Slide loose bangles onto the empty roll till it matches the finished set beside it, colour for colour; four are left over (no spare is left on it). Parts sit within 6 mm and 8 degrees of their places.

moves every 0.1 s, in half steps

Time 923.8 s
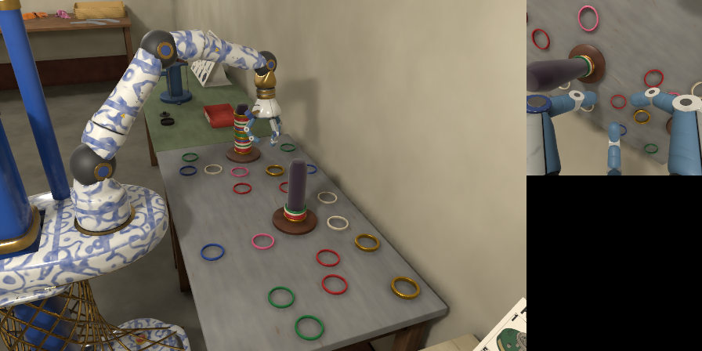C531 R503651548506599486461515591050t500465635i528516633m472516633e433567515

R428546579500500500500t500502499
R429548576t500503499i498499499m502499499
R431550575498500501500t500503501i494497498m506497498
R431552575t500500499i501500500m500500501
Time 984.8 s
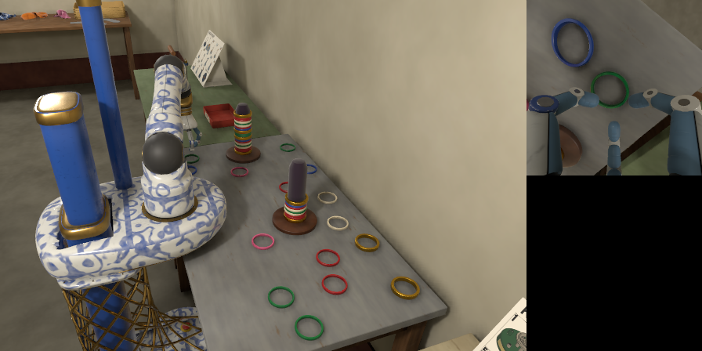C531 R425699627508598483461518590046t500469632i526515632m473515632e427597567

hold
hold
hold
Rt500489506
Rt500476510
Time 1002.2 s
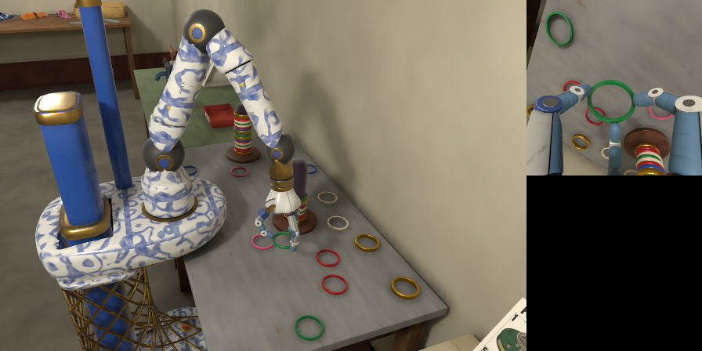C531 R516676464508598485458517589062t500454649i530520634m471519633e466551492

R515422577502496503500
R516424579
R516426579503496501500
R518428582503496501500
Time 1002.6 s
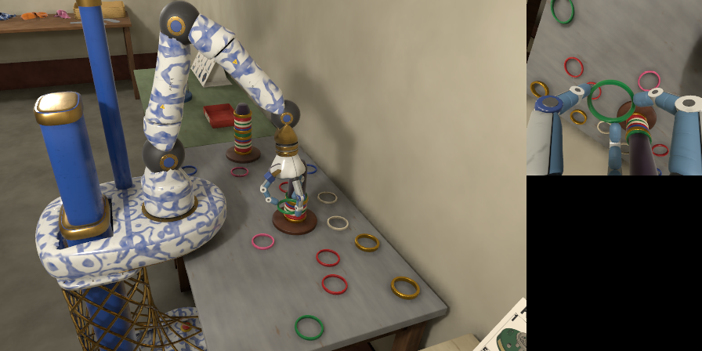C531 R519660480508599486455516588062t500454649i530520634m471519633e452547494

R518432587
R519438588501498502500
R519444591503496501500
R519452596504496502500
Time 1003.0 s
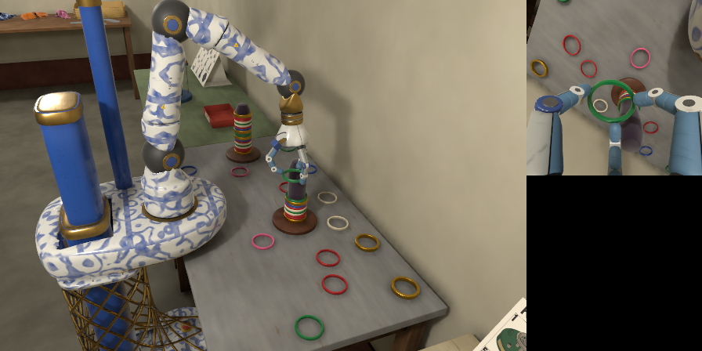C531 R523647499507599487453515587062t500454649i530520634m471519633e448546494

R521462599504496502500
R521478595
R516494583
R511504558502498499500
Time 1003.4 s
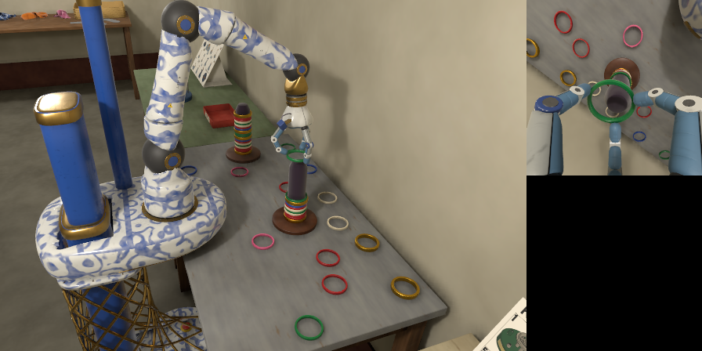C531 R527643518507599487452514587062t500454649i530520634m471519633e452547500

R507508535
R504506514
hold
hold
R500500500
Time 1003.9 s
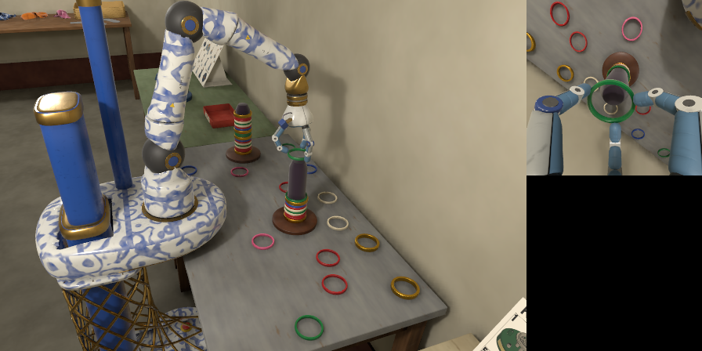C531 R527644521507599488452514586062t500454649i530520634m471519633e454548502

hold
hold
R502516499501500502500
R502532499504500502500e512506516
R502542499
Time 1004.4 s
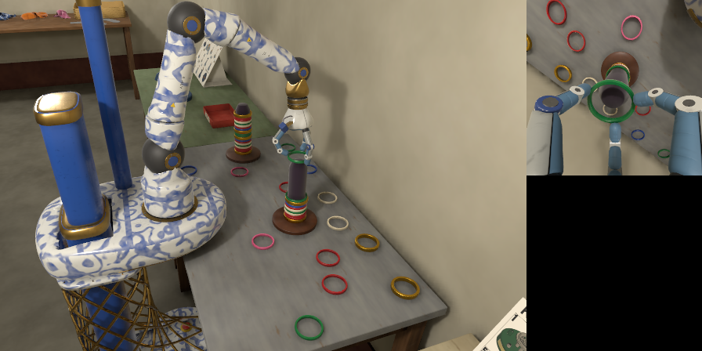C531 R528648521506599489451512587062t500454649i530520634m471519633e455548504

R500542500
R500544500502500499500
R500548500
R500554500
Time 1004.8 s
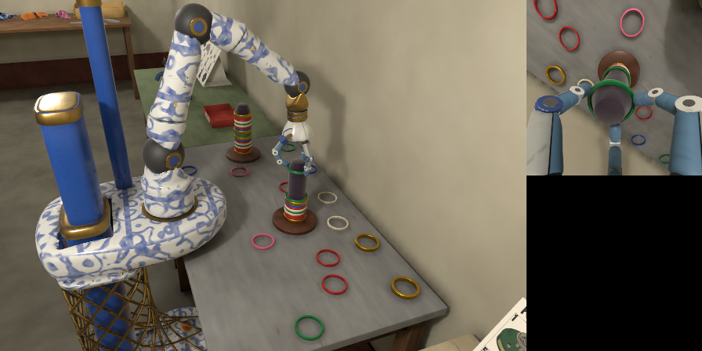C531 R528657521506599490451511587062t500454649i530520634m471519633e459550507

R500558500
R500548500
R500532500
R500514500
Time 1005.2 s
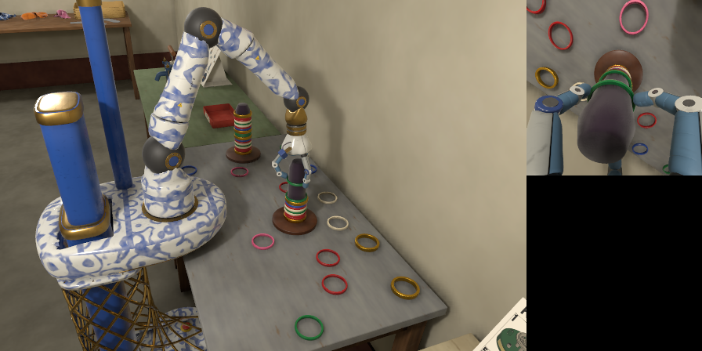C531 R528667521506599490451511587062t500454649i530520634m471519633e464553510

hold
hold
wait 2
Rt500507499i496496499m503498499
R500496500t500502500i499499500m501499500
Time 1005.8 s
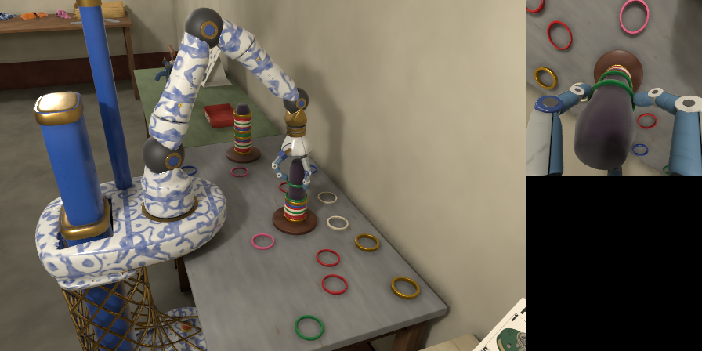C531 R528668521506599491451511587062t500454649i530520634m471519633e464553510

R500494500t500499500i500500501m499500501
R500490500t500498500i501501501m498501502
R500478500t500497500i502501502m497502503
R500462500t500492500i505502507m495503507
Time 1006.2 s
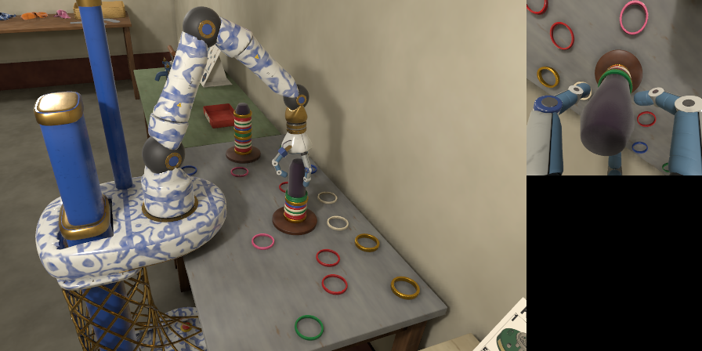C531 R528664521506599490451511587066t500452649i532521636m469519636e462552509

R499440498t500489499i509504511m491505511
R499422498t500489498i511505509m488506509
R500414500i509504505m490504505
R498420501t500498498
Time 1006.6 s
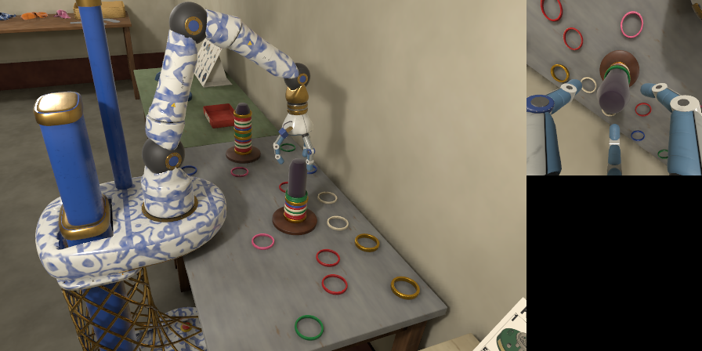C531 R528648521507599491451511587092t500440648i544526647m456526647e456549504

R500438500t500501499i502500500
R500458500t500502500
R500480500t500503500
R500494500t500503500
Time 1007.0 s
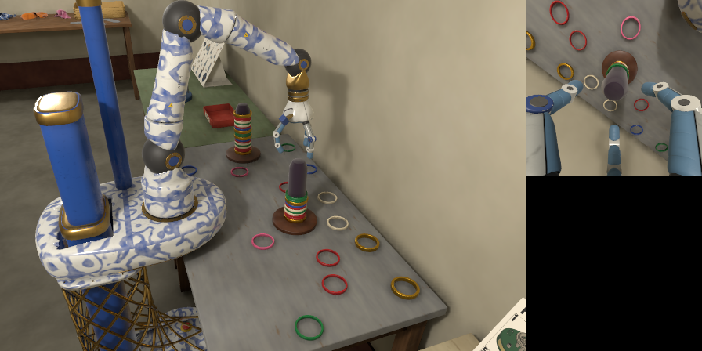C531 R528641521506599490451511587091t500442647i545526646m455526647e452547501

Rt500504500
Rt500504500
R502500496i497499500m502499500
R516502479500498500500t500507500i493496500m507496500
R533506457t500511498i489494495m510494495
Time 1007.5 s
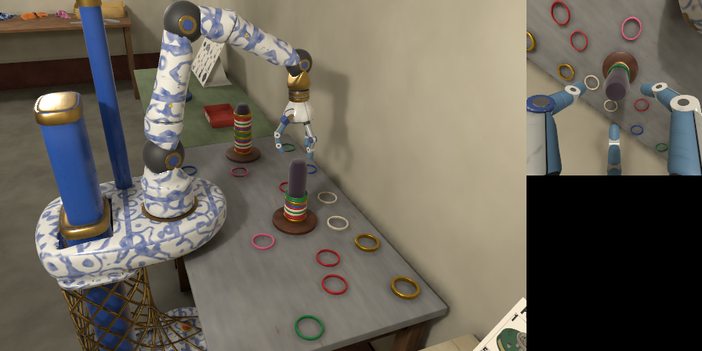C531 R529641519506599490451511586084t500448647i542525646m457525647e453548501

R553518441497496499500t500511496i490494492m510494492
R567532436497492499500t500511492i490494488m510494488
R573546439497492499500t500511489i496498494m504498494
R575558447498492497500t500506493i496498494m504498494
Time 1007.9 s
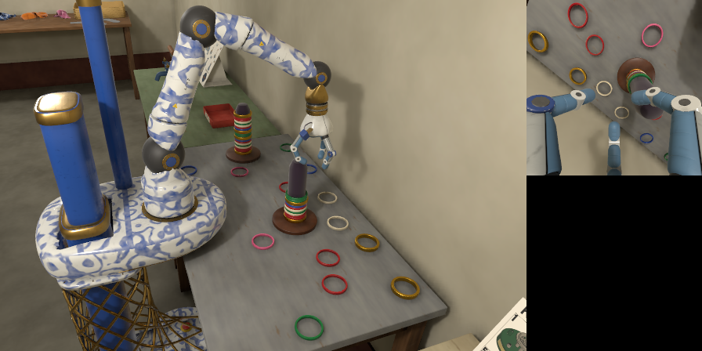C531 R542647507506599489447512584054t500464638i529517636m470517636e464551504

R574568457498492497500i498499497
R572574465498492497500e576544518
R571580470498492497500t500501498
R568584478497492495500t500502499i499499500m501499500
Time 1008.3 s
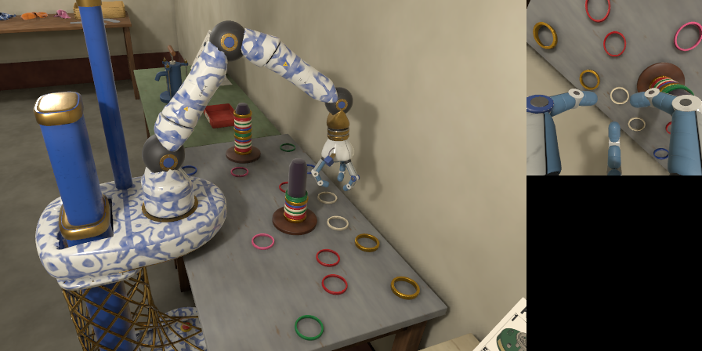C531 R557662499508599488442514581049t500466635i527516633m472516633e481561507

R565586485497492495500t500502501i496497498m504497498
R561588490498492497500t500499501i501500500m499500500
R559592493498492497500t500500499i501500500m500501500
R556594497498492497500t500501497i502501501m498501501
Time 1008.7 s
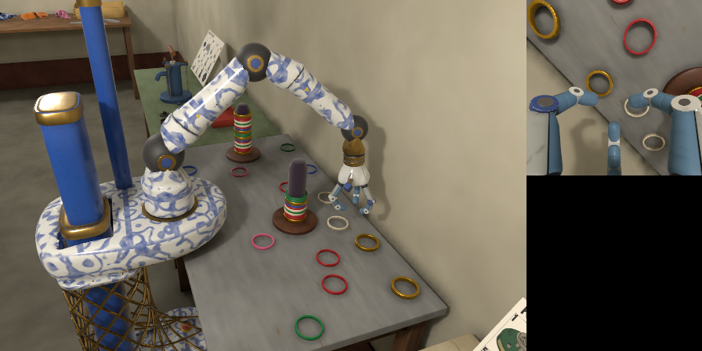C531 R570681496510599487438516577047t500467635i527515632m473515632e496574508

R548588502498494497500t500501498
R537578504498494497500i501501500
R523558503
R513538502501498497500
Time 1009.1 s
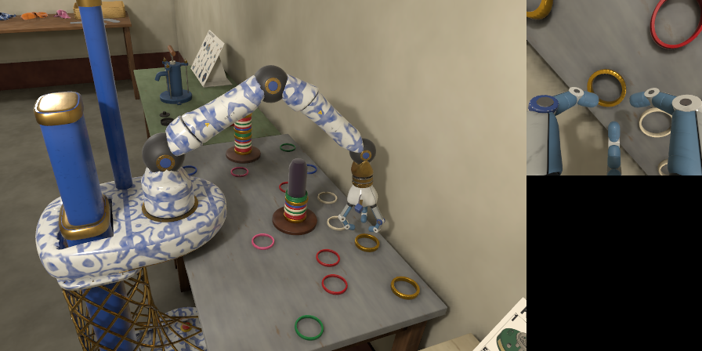C531 R578697496511598486435518574047t500468633i528516632m473515633e505587508

R505516501
R501506502
hold
hold
Rt500491505
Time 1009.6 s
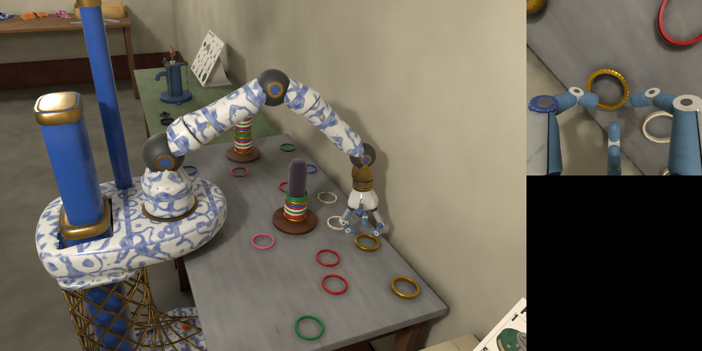C531 R579699496512598486435518574048t500468633i528516632m472515633e506589508

Rt500478510
Rt500478509
Rt500479506
Rt500482504
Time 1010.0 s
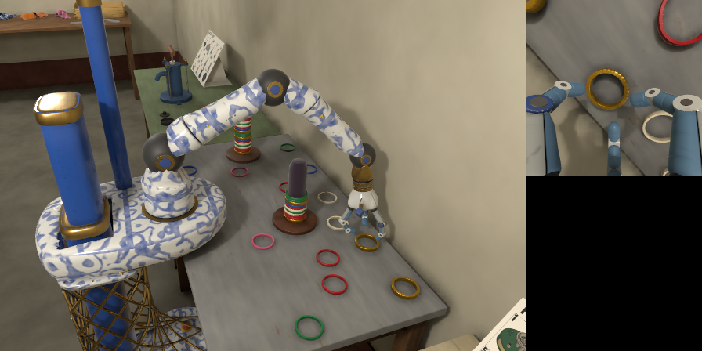C531 R579699496512598486435518574064t500443644i528516632m472515633e506589508

Rt500487502
Rt500490501
Rt500493501
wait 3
Rt500499500
R500502500t500496500
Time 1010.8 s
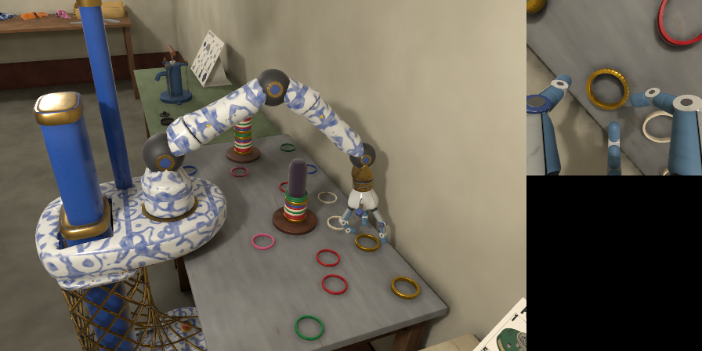C531 R579699496512598486435518574076t500425647i528516632m472515633e506589508

R499516498e504510507
R498530497t500497500
R499534498
R497532499
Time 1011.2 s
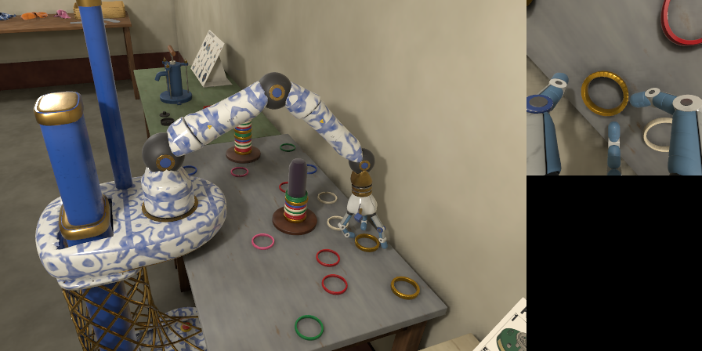C531 R579704496512598486435518574079t500421647i528516632m472515633e508592508

R500524500
R500516500
R500508500
hold
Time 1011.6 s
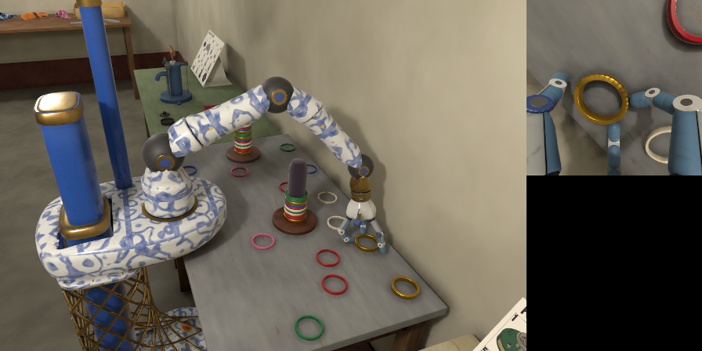C531 R579708496512598486435518574079t500421647i528516632m472515633e509594508

hold
hold
Rt500509502
Rt500518504
Rt500518504
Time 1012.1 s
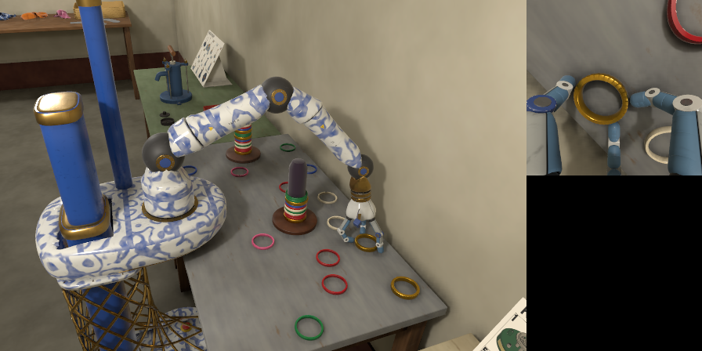C531 R579708496512598486435518574071t500433650i528516632m472515633e509594508

Rt500518502
Rt500518501
Rt500518500
Rt500518500
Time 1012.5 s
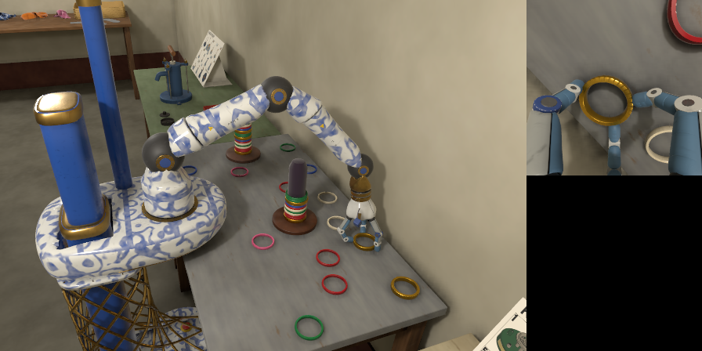C531 R579708496513598486435519574066t500444651i529519633m472517633e509594509

Rt500515500i498497499
Rm501499499
Rm502498499
Ri497496499
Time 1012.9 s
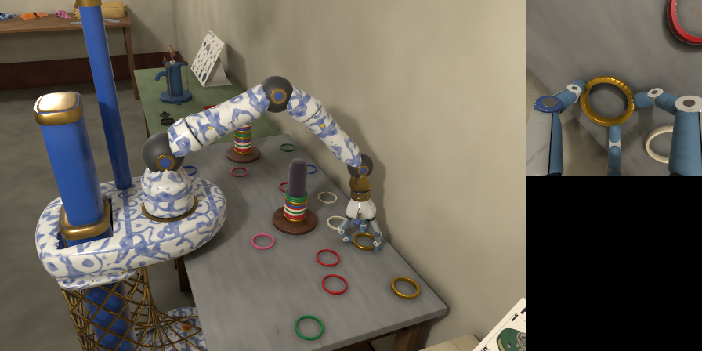C531 R579708496513598486435519574066t500445651i529519633m472517633e509594509

Rt500512500m502499499
R498500501
R495484503
R490460503501498502500
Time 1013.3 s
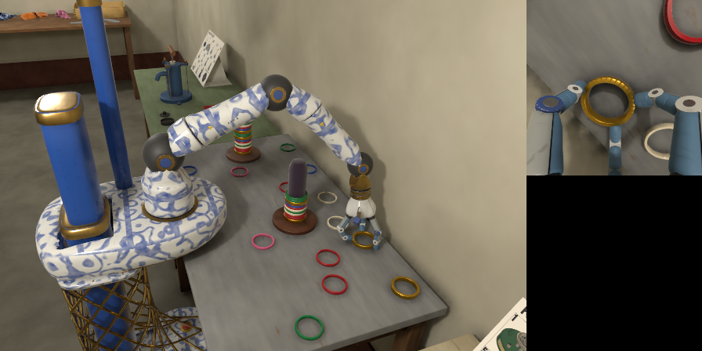C531 R578706496512598486435519574065t500447651i530520633m472518633e508593509

R483432507501494502500
R477412511500490500500
R469402514500490500500
R463400517501490502500e444428503
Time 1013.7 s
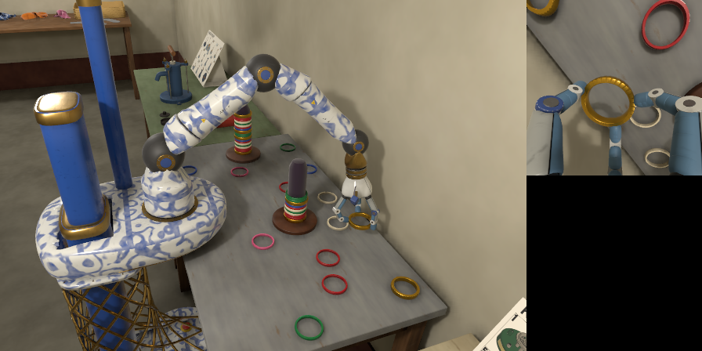C531 R574690498514598487431519570065t500447651i530520633m472518633e500579508

R460402519501488502500
R455404522498488501500
R450406522498490501500
R447410524499490503500
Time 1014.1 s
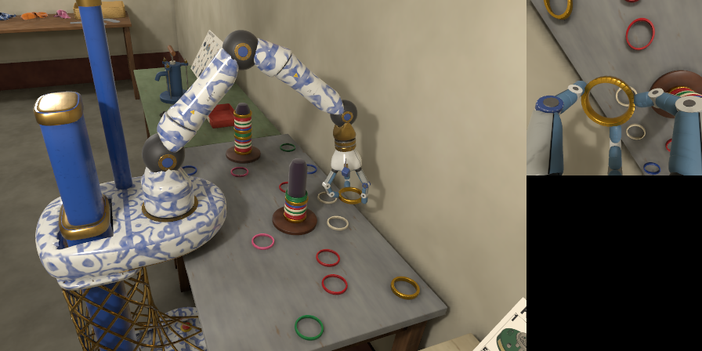C531 R563667503515598488425519564065t500447651i530520633m472518633e486565508

R443414526499490503500
R438416529499490503500
R431422533500488500500
R426430536500488500500
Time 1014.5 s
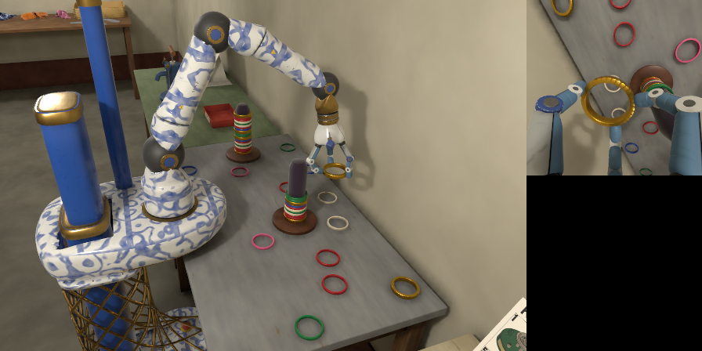C531 R550650509516598489420519557065t500447651i530520633m472518633e470554505

R418444539499490503500
R413458542499490503500
R417480540499490503500
R425496535499492503500
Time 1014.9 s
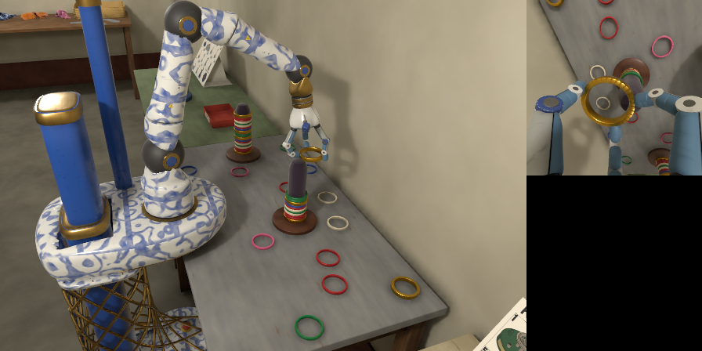C531 R533643517516598490416519551065t500447651i530520633m472518633e454547500

R446506527
R466508517
hold
R497500502
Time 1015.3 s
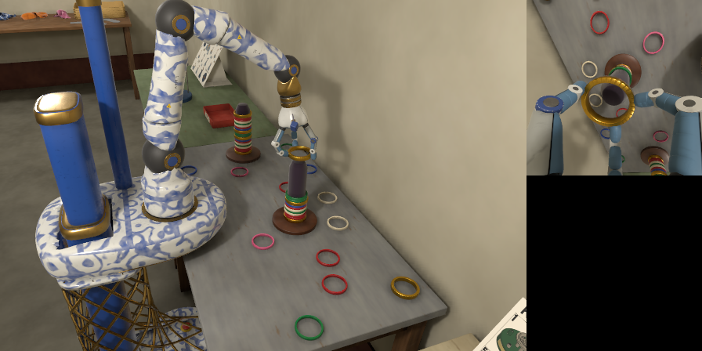C531 R526644521516598490416519550065t500447651i530520633m472518633e449546498

hold
hold
R500500500
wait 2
R498516504
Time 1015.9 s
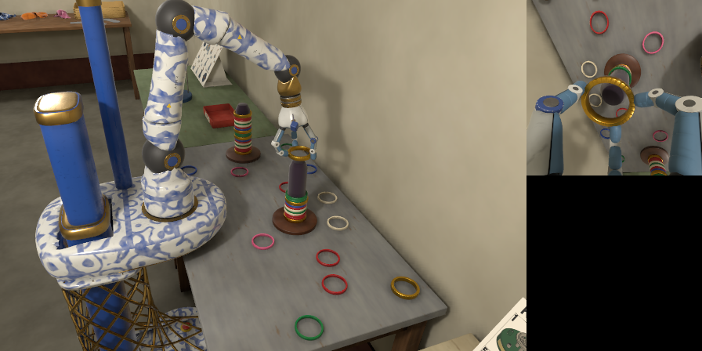C531 R526645521516598490416518550065t500447651i530520633m472518633e449546498

R496534505498500501500
R498542504
R500542500498500501500
R500544500
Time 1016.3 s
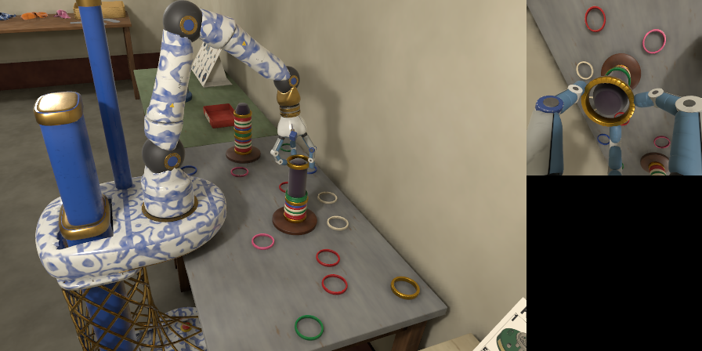C531 R526653521515598489415518550065t500447651i530520633m472518633e453547501

R500546500
R500554500
R502558499
R502550499e522512526
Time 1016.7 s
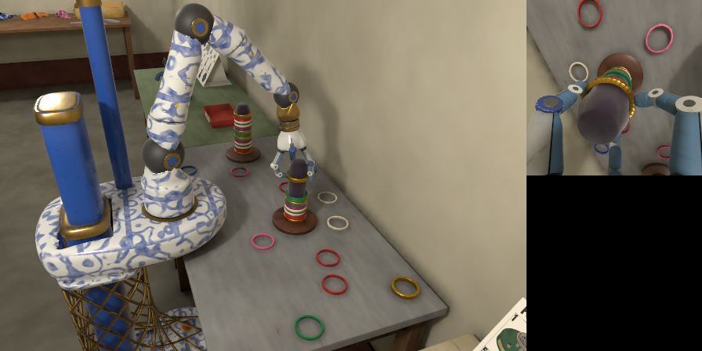C531 R526665521514598489415518550065t500447651i530520633m472518633e458550505

R500532500e514510520
R498514501
hold
hold
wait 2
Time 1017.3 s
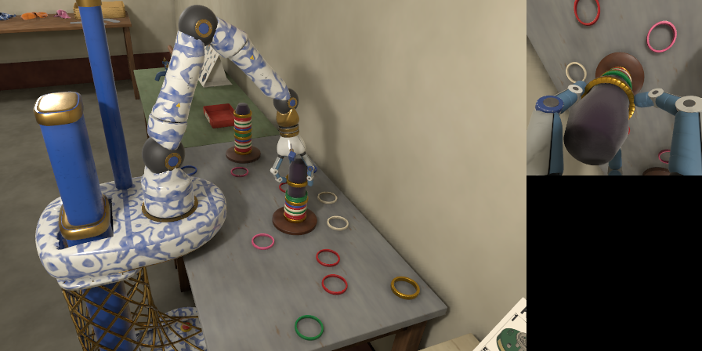C531 R526668521515598489415518550065t500447651i530520633m472518633e460551508

Rt500508500i498496499m501498499
R500496500t500503500i499499500m500499500
R500494500t500499500i500500501m500500501
R500490500t500499500i501501502m499501502
R500478500t500498500i502501503m498501503
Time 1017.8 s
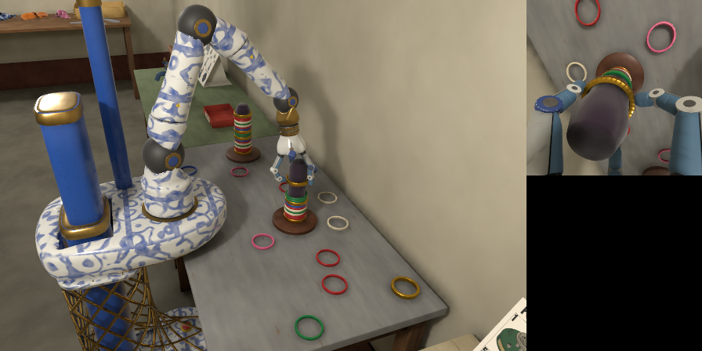C531 R526667521515598489415518550068t500445651i531521635m471519634e460551507

R499462498t500498500i502501503m498501503
R499440498t500493500i506503508m494503508
R499420498t500491498i509503510m490505511
R500414500t500493497i512504508m487506509
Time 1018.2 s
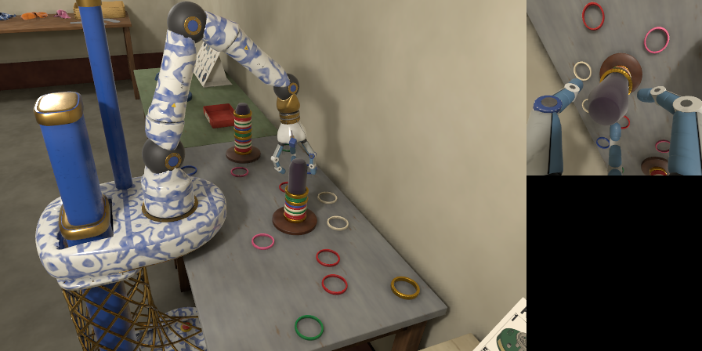C531 R526655521515598489415518550083t500439651i538525643m464523642e454548502

R498420501t500496496i510503503m488505504
R500438500t500499498i506502501m493503501
R500458500t500501499
R500480500t500503499m499500500
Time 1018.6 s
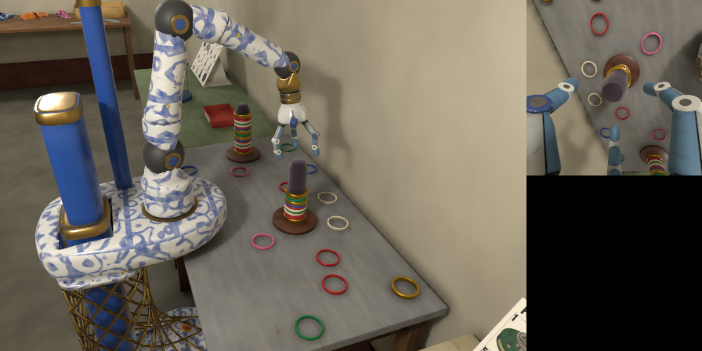C531 R526641521515598489415518550099t500436647i547528647m453528647e448546498

R500494500t500504499
Rt500504500
Rt500504500
R500500504t500505500i498498500m502499500
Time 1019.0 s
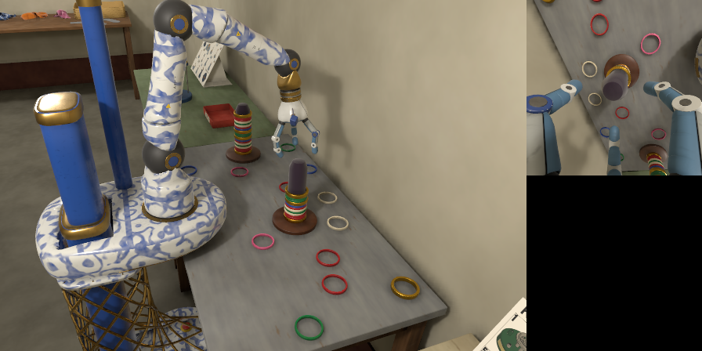C531 R526641521515598489415518550096t500442647i547528647m453527647e448546498

R505502525500498500500t500509500i493496500m507496500
R510508550500496500500t500512500i490494498m510494498
R517518573500494500500t500510500i490494496m510494496
R519528588500492500500t500509496i490494491m510494491
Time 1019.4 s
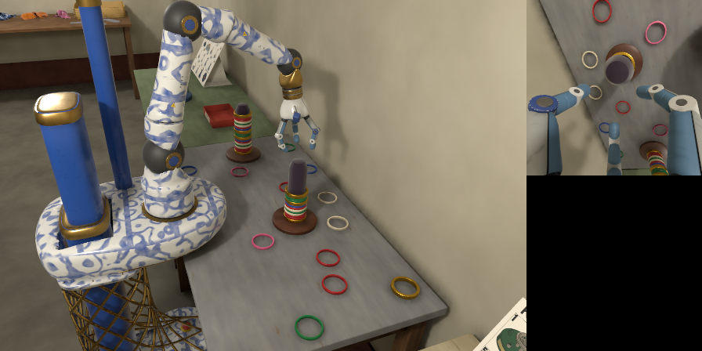C531 R528643533515598489414518547070t500454647i536521644m464521644e452548503

R520538593502490499500t500510492i490494488m510494488
R520544593502490499500t500511488i496498494m504498494
R520550590502490499500t500508492i497498495m503498495
R519552591502490499500t500502497
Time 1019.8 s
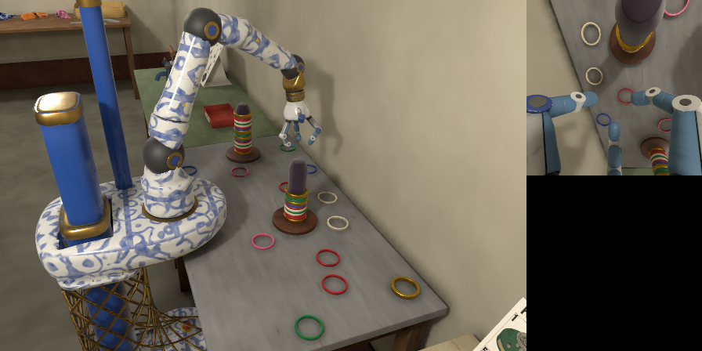C531 R533653553516598490411518541050t500467635i529516634m472516634e462554515

R518556587502492499500t500500499
R518558587502492499500t500501498e535544563
R519560584503490498500t500502499i499500500m501500500e532548562
R519560584503490498500t500502502i495498498m504498498
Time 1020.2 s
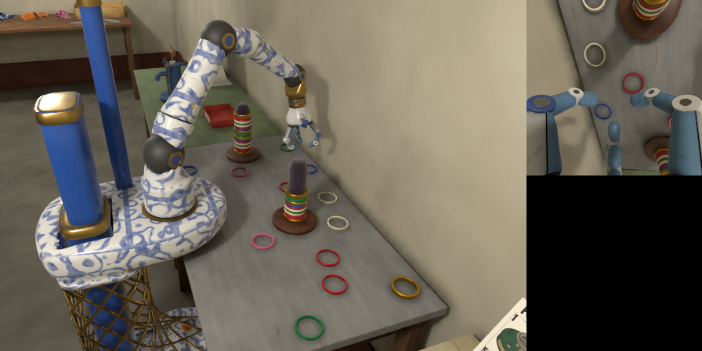C531 R536665571516598492408518535048t500467634i527516633m473516633e470563528

R518562582502490499500t500499502i500500499m500501500
R517564580502490499500t500500498i501500500m499501500
R518566578503490498500
R518566578503490498500
